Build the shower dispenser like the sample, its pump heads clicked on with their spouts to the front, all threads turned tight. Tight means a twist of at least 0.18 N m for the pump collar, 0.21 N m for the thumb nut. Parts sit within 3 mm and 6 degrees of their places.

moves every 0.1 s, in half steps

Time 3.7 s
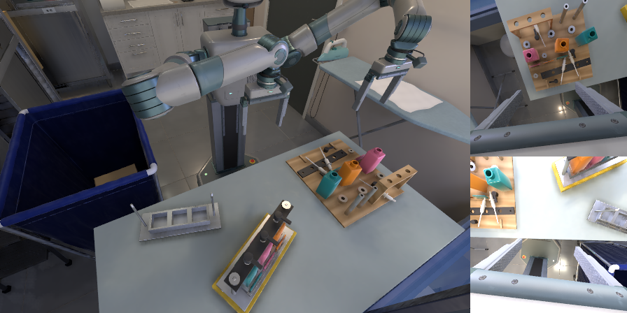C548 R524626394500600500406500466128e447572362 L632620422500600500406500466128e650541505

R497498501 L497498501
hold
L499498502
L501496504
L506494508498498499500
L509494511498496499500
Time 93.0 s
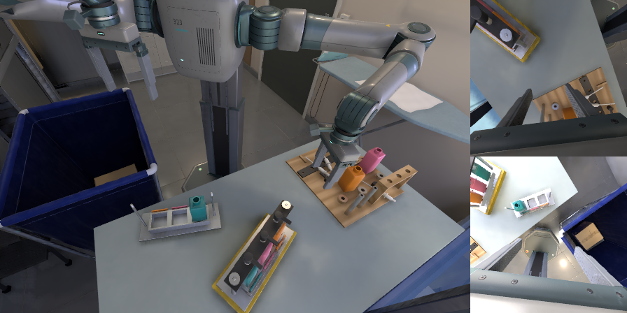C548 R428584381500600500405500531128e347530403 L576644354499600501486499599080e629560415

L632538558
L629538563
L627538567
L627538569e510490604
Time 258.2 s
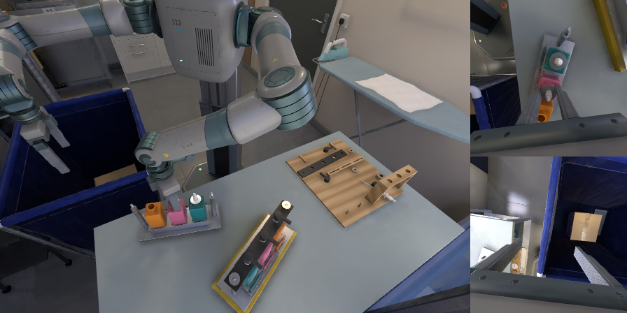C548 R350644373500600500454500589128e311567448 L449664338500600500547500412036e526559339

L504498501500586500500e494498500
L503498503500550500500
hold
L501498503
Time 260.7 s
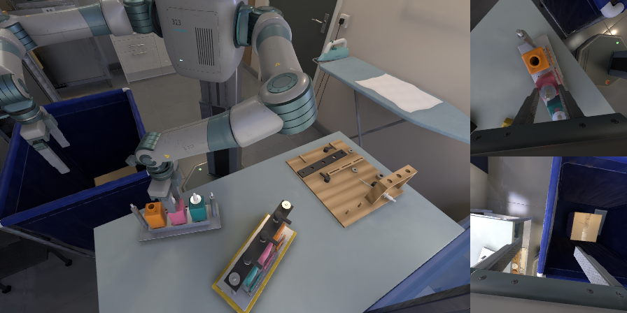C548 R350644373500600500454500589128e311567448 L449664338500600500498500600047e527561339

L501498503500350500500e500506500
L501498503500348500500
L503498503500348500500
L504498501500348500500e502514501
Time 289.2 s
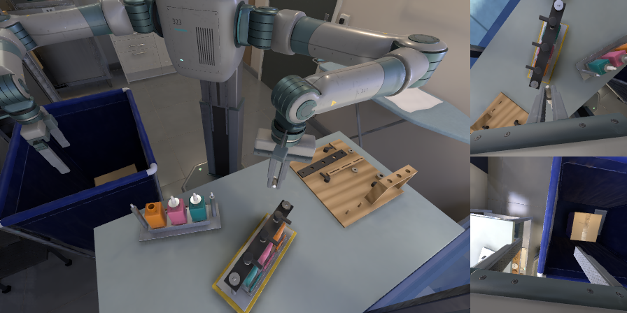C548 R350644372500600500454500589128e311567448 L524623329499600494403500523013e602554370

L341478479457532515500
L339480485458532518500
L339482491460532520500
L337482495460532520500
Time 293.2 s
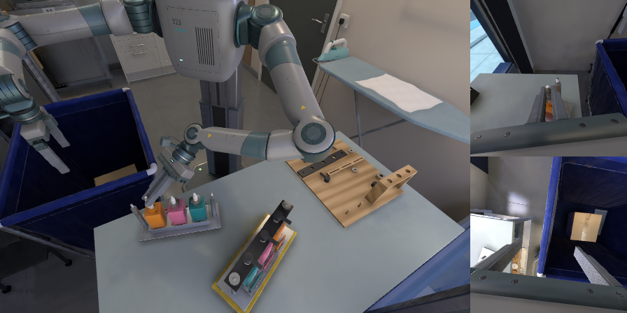C548 R350644373500600500454500589128e311567448 L429654334437557447436501577013e552597348

L502516501
hold
hold
hold
L504504501
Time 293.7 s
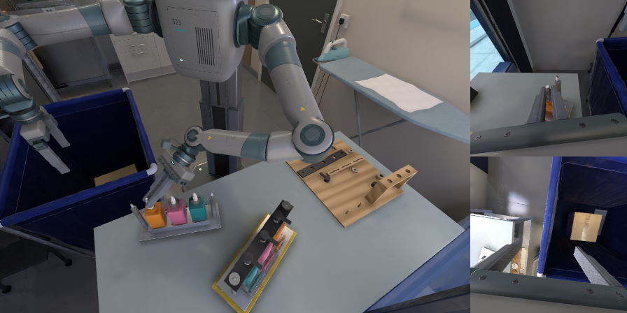C548 R350644373500600500454500589128e311567448 L429655334437557447436501577013e552598349

L502510501
L501514503
L501514503
L501510503
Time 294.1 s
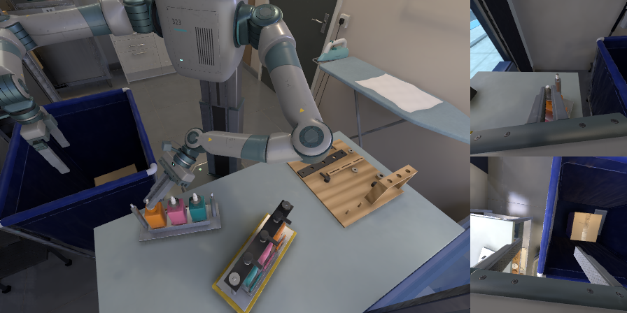C548 R350644373500600500454500589128e311567448 L429658334437557447436501577013e552600350

L501506503500500500514
hold
hold
L504498501
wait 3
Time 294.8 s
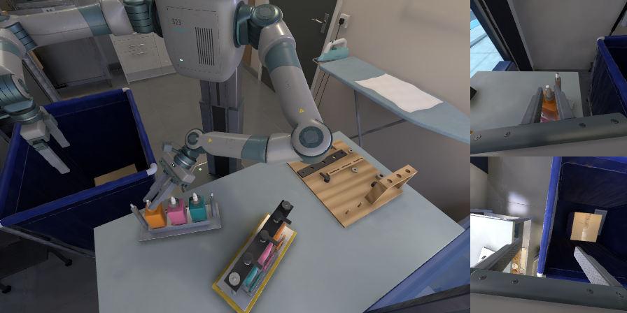C548 R350644373500600500454500589128e311567448 L429658334438557447436501577027e552600350

L501472503
L504446501e499460485
L516418497501498498500
L538406487503494497500
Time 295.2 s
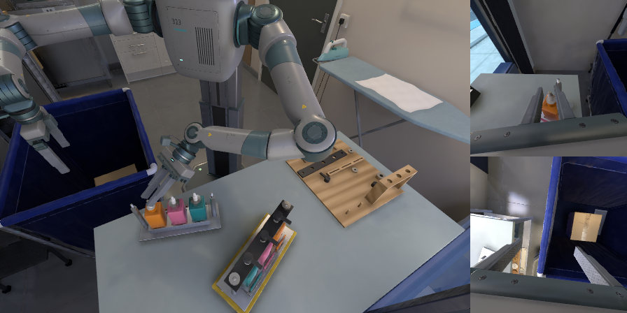C548 R350644373500600500454500589128e311567448 L430650333438558447435501576027e552596348

L573420476506488496500e557426493
L609444464508484494532e586428507
L633464455511480493500
L645476451511478491500
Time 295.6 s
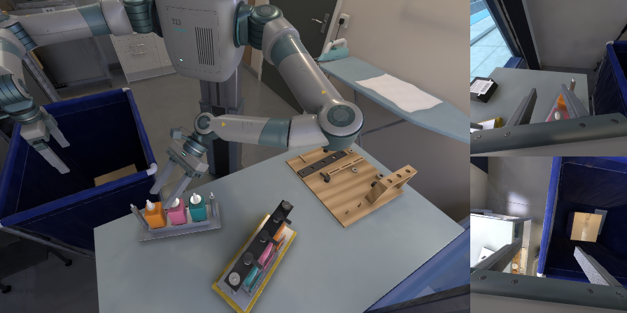C548 R350644373500600500454500589128e311567448 L446641327445562444429500570059e563584348

L647478449511478491500e610440538
L647480449511478491500
L647480449509478490500
L647482451510478489500
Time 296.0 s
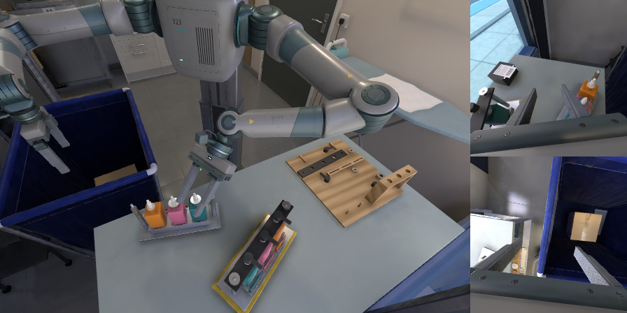C548 R350644373500600500454500589128e311567448 L469638319455568442421499561059e581576355

L648482454512478489500e593452558
L650482454511476491500e588448560
L652484459513476492500
L652488466513476492500
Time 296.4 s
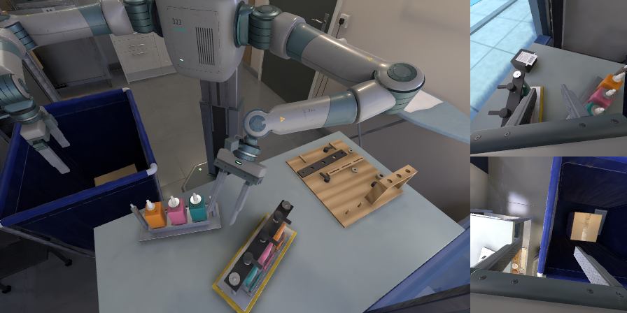C548 R350644373500600500454500589128e311567448 L493636312465574442414500551059e596568365

L654490475513474492500
L654494481513474492500
L656496488515474492500
L656498494515474492500
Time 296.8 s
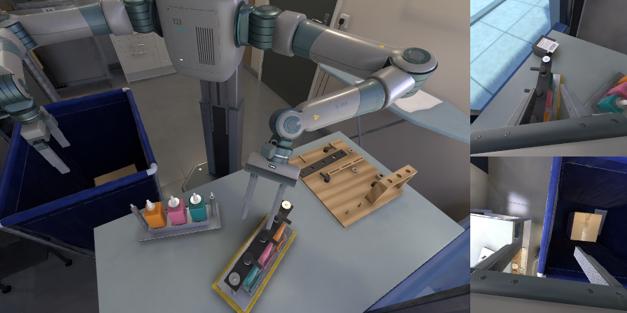C548 R350644373500600500454500589128e311567448 L517635308477579444408500539059e608564377

L657498501515474494500
L656500507516474495500
L656500513516472495500
L656500520516472495500
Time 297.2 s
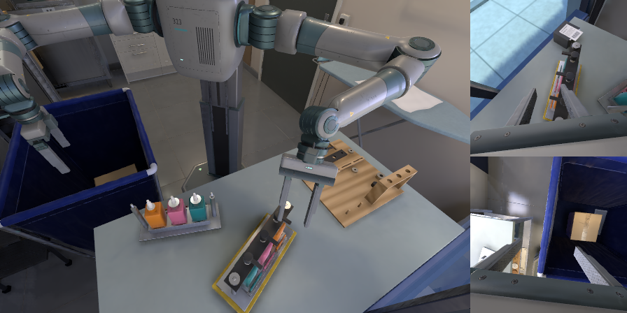C548 R350644373500600500454500589128e311567448 L542635309486585449403500525059e618562391

L653500527516472495500
L653502533516474497500
L648508544518474497500
L646516554517474499500
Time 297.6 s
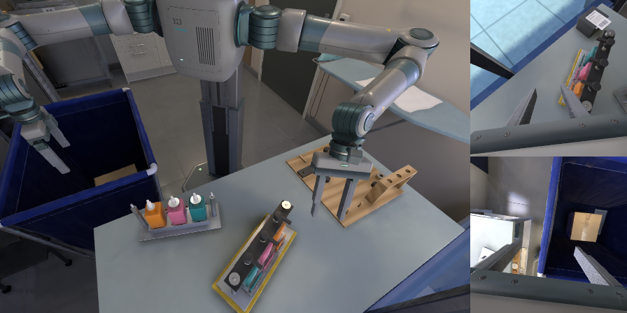C548 R350644373500600500454500589128e311567448 L566636314495589455401500511059e625561405

L639522563517474499500e527502585
Re503506497 L638526566517474499500e525506584
L635528570517474499500
L635530570516474501500
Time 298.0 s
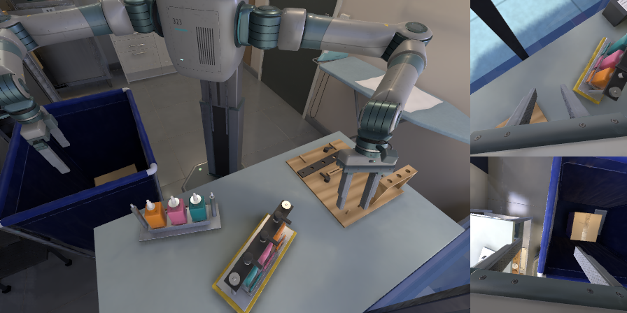C548 R350644373500600500454500589128e311568448 L588641324501593463400499497059e630562419

L634534571516474501500
L634532573516474501500
L631530577516474501500
L627530580516474501500e507502561
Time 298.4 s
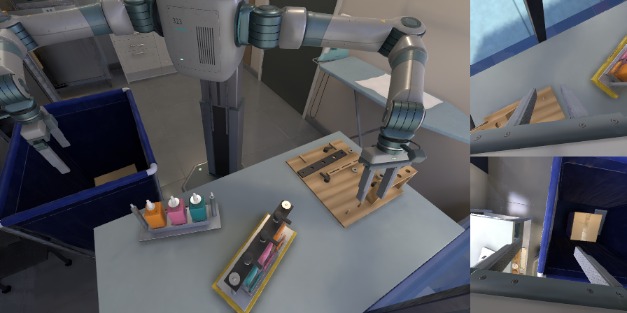C548 R350644373500600500454500589128e311568448 L607646333503596471401499484059e632561431

L623530587516474501500
L619528594516476503500
L614528603516476503500
L611526606513476504500e501498568
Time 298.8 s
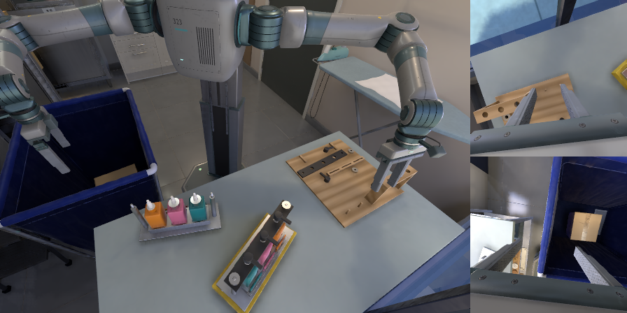C548 R350644372500600500454500589128e311568447 L626651347505598480404499471059e633561442

Re501494496 L607526609513476504500e502500564
L605526610513478504500e498498563
L605526610513478504500e498498552
L603528610513478504500e496500543
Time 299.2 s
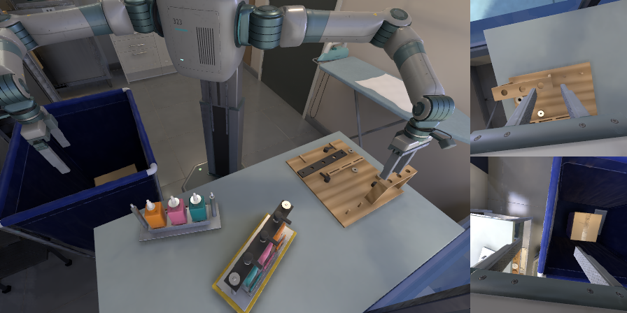C548 R350644373500600500454500589128e311567447 L645656366504599489409499458059e633561452

L602536607513478504500e498504533
L597548601513478506500e498510520
L585572593511482504500e499520510
Re500504500 L574592583510484503500
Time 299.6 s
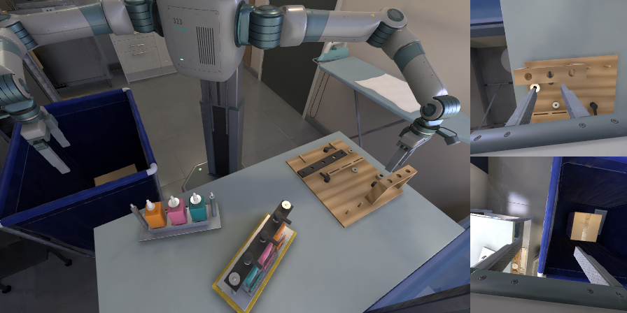C548 R350644373500600500454500589128e311567447 L660665381501600496415499448059e633562457

L555612569508488502500e501540479
L543618554506490502500
L531610540
L522586530503494499500
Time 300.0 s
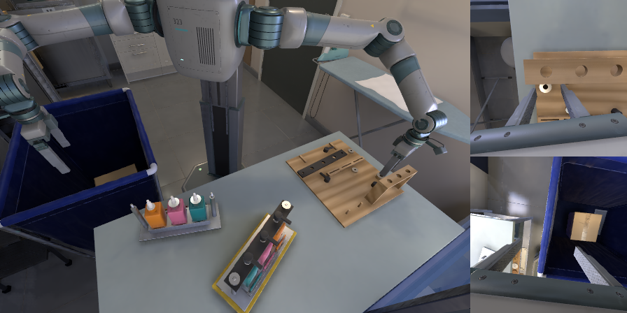C548 R350644372500600500454500589128e311568447 L667683390500600499418499443059e633569453

L513552519
hold
L502508507
hold
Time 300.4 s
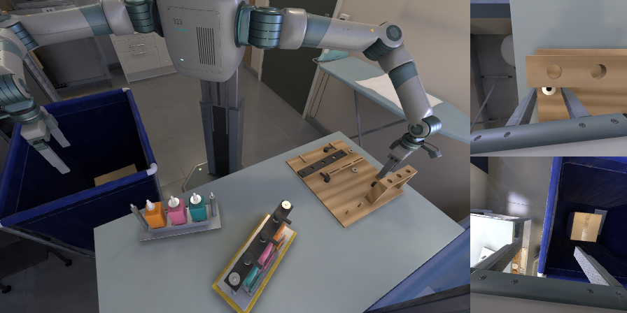C548 R350644372500600500454500589128e311568447 L669688391500600500418500442059e633571451

hold
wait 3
L497496503
L494496504
hold
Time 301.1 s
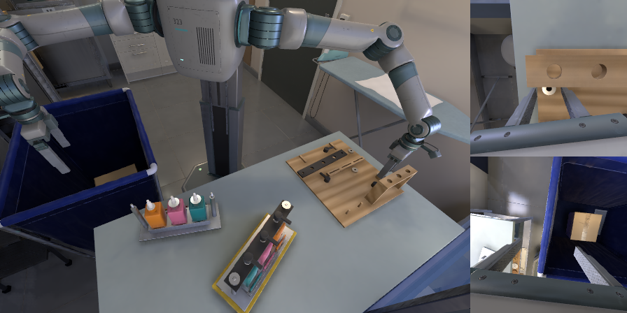C548 R350644372500600500454500589128e311568447 L669688391500600500418500442059e633571451

hold
hold
L497516501
L497532501499500502500
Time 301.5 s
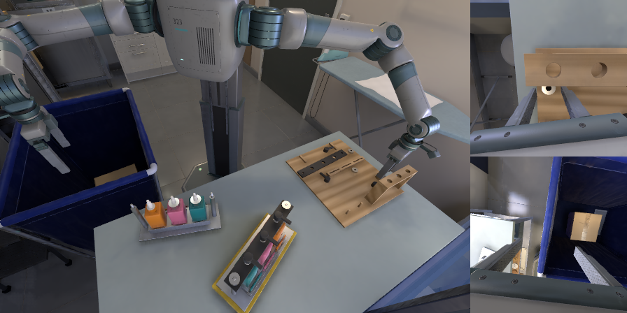C548 R350644373500600500454500589128e311568447 L668689391500600500418500442059e633571451

L497542501
L499540502
L499528502
hold
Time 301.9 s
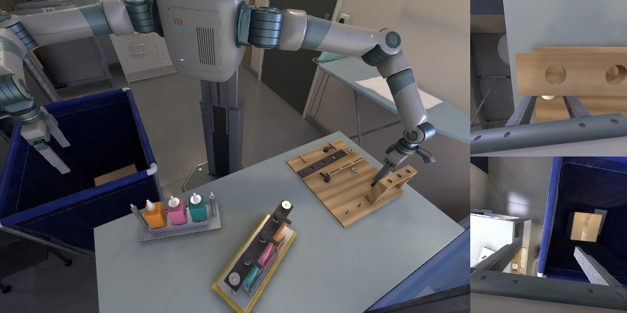C548 R350644372500600500454500589128e311568447 L668696391499600500418499442059e632575448

hold
L499498502500500500472
hold
L499498502
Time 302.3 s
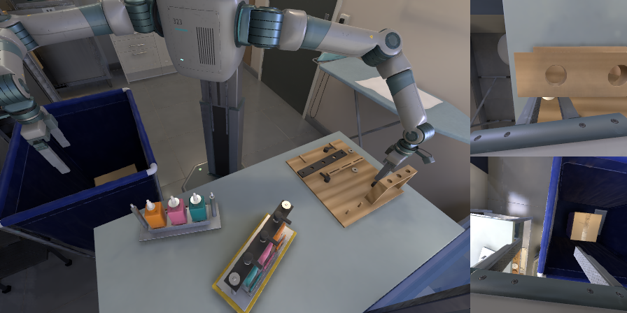C548 R350644373500600500454500589128e311568447 L668696391499600500418499442036e632576447

hold
hold
L499498502500500500493
L499498502500500500504
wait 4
L494474500
L482450496
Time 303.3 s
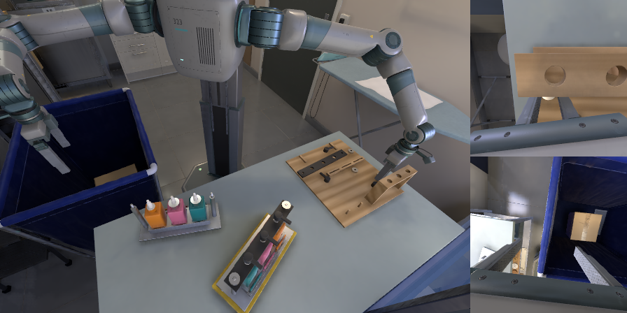C548 R350644372500600500454500589128e311568447 L668695391499600500418500442036e632575447

L455430483
L422424468e504454527
L397426454
L383432447500500500500
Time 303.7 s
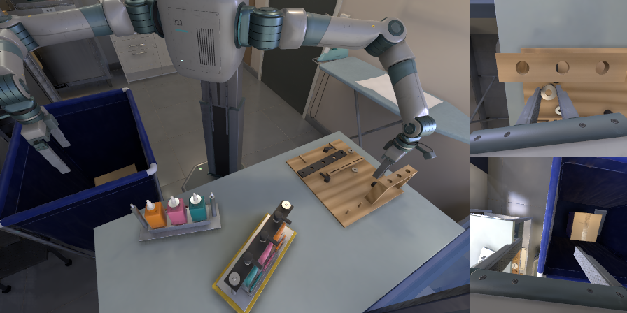C548 R350644373500600500454500589128e311568447 L656683386500600500418500442036e633568452

L375438444500498500500
L373442444
L371442443e501488479
L373442444
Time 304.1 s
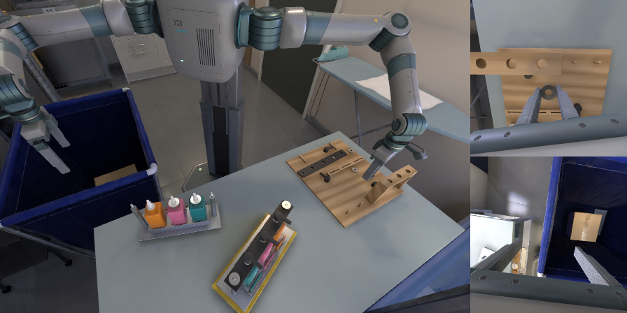C548 R350644372500600500454500589128e311568447 L636674377500600500419500441036e633563450

L372440441
L373442444499498502500
L373440446
L371440449e498504447
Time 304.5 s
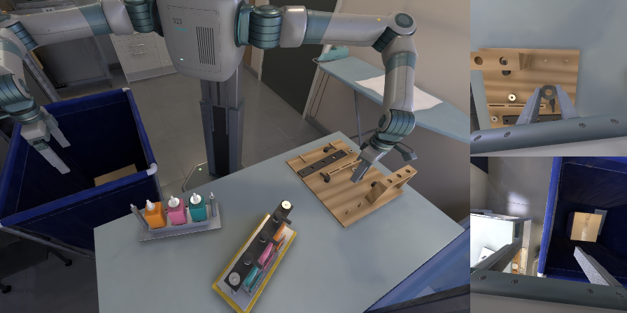C548 R350644372500600500454500589128e311567447 L617665367500600500419500441036e633562444

L370438453
L369438457
L371436458500498500500
L370436459
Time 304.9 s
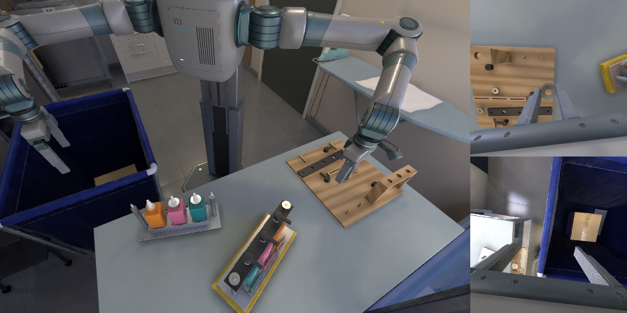C548 R350644373500600500454500589128e311567447 L596656360500600500420500440036e633562434

L370436459
L370436459
L370436461
L370436461499498502500
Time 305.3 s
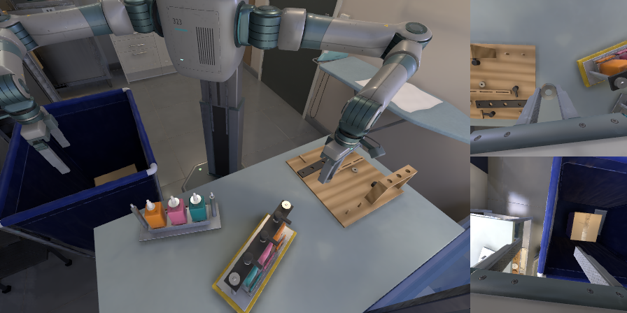C548 R350644372500600500454500589128e311567447 L578647354500600500420500440036e630562419

L370438461
L368442461
L363452461
Re501500496 L361464463e433484364
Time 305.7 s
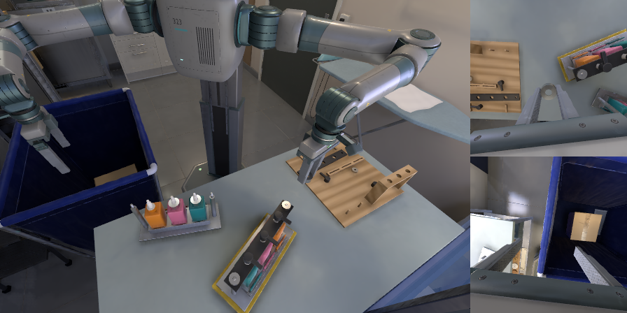C548 R350644373500600500454500589128e311567447 L555637347500600500421500439036e623561401

L358478466e420482364
L354486469500498500500e413478366
L354492471
L353496473
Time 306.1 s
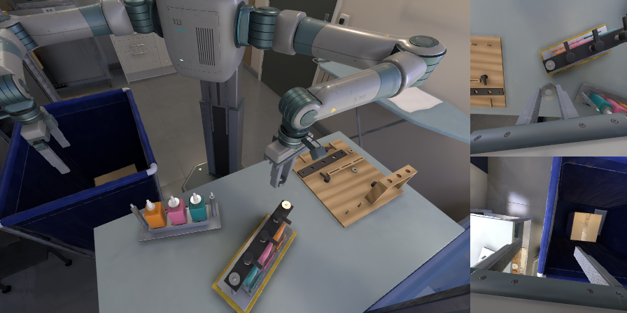C548 R350644372500600500454500589128e311568448 L532635341500600500421500438036e610558380

L353502475499498502500
L352506477
L351508479
L351510480e369498404
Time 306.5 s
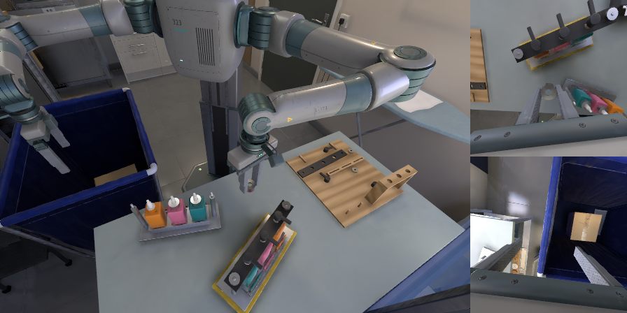C548 R350644373500600500454500589128e311568448 L511636337500600500422500438036e592557362

L352512483499498502500
L353514485
L353514487
L351514491
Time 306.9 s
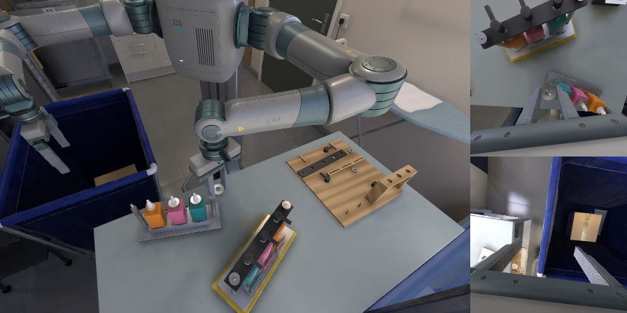C548 R350644373500600500454500589128e311568448 L485639334500600500422500437036e571557348

L351514491
L351514491499498502500e355514454
L353514492e352510464
L353512492
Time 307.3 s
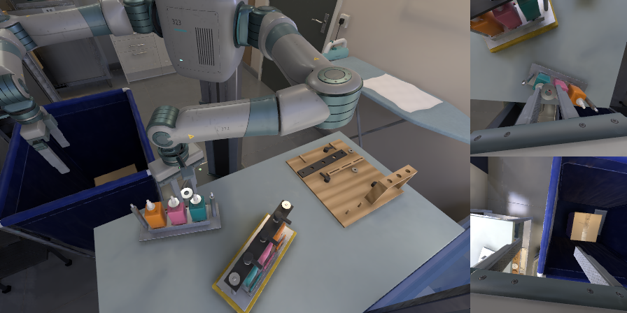C548 R350644373500600500454500589128e311567448 L464641333500600501423500437036e548559341

L355512492
L359512494
L380512494497498501500
L404510496
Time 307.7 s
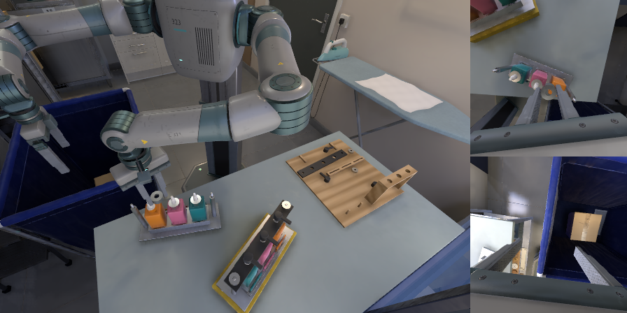C548 R350644373500600500454500589128e311567448 L442643331500600501423501436036e526562339

L442504498
hold
hold
hold
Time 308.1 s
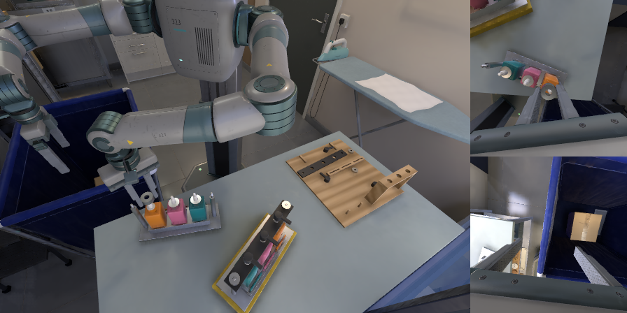C548 R350644373500600500454500589128e311567448 L434644331500600500423500436036e518563339

hold
hold
hold
hold
L504498501
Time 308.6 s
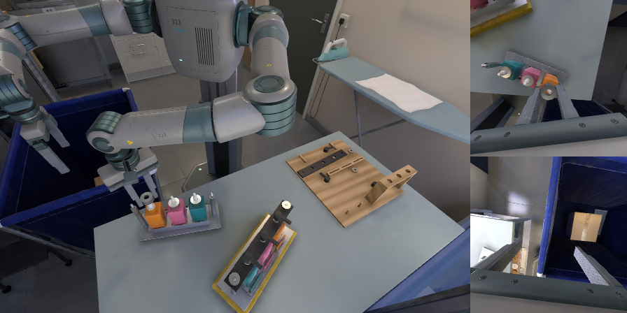C548 R350644373500600500454500589128e311567448 L434644331500600500423500436036e518563339

L506498500
hold
L506498500
hold
hold
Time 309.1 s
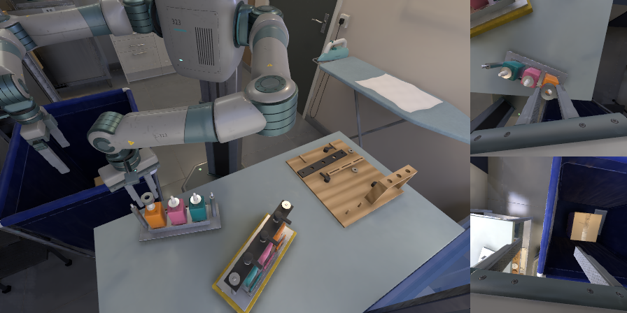C548 R350644373500600500454500589128e311567448 L434644331500600500423500436036e519563339

hold
L492512512
L482528523e470516503
L478552529e467528504
L479570525
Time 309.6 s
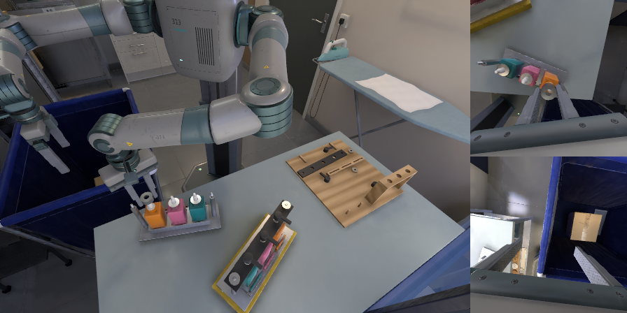C548 R350644373500600500454500589128e311567448 L432648333500600500423500436036e516565339

L489576515500500500500
L495572509
L503556505
L504540501
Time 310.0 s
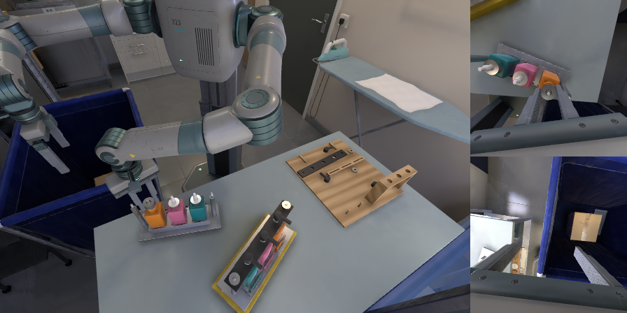C548 R350644373500600500454500589128e311568448 L430658335500600500423500436036e513572340

L503522503
hold
hold
hold
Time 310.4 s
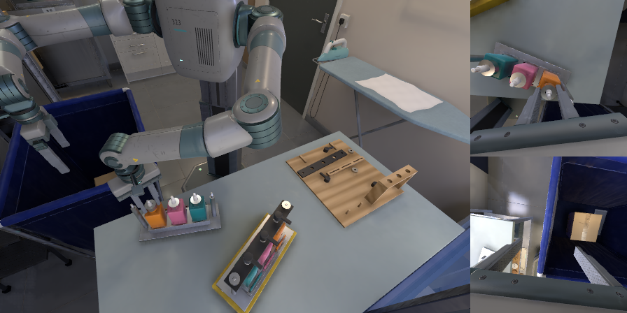C548 R350644373500600500454500589128e311567448 L430662335500600500423500436036e513574340

L502500501500520500506
L502500501500542500500
L502500501500580500500e494492500
L504500501500610500500
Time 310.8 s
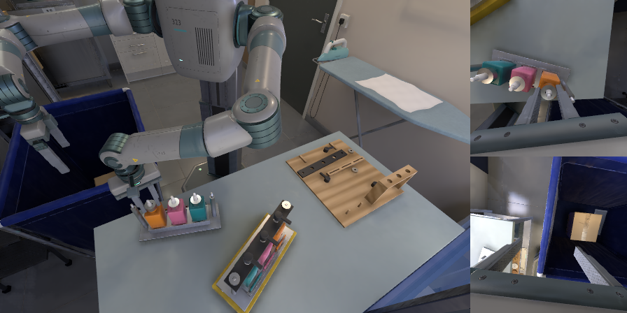C548 R350644373500600500454500589128e311568448 L430662335500600500413500451036e513573340

L504500501500632500500
L504500501500642500500e494492500
L504500501500646500500
L502500501500648500500
